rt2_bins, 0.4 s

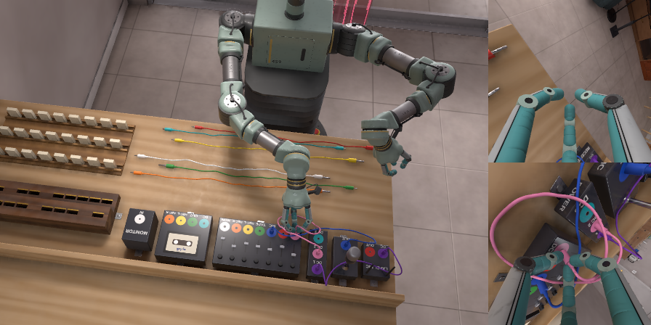R 730 82 79, 65 11 -75, 74 12 66, 9, tips 0 -19 146, 8 4 142, -8 3 141. L 475 404 119, 0 53 -85, 0 85 53, 21, tips 0 18 146, 17 -9 147, -16 -9 147. Base. Camera 1317 -35 1511, -49 -5 -87, -12 99 1

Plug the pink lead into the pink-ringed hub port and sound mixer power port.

0 127 127 121 128 128 128 237 128 128 128 131 129 131 126 129 130 128 128 128 128 128 128 217 128 128 128 128 128 128 128 128 128 128 128 128
